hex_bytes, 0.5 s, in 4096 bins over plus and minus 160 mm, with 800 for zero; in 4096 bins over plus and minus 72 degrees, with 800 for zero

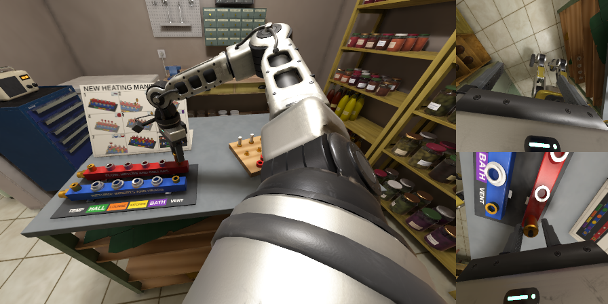R -177 340 414, 0 100 0, -64 0 77, 39. L -359 108 -195, 0 100 0, 47 0 88, 110. Base. Head -62 38. Camera 426, 0 62 78, 100 0 0

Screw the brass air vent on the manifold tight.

8058018027FB8011E0A59800800800800800800000800800800800800
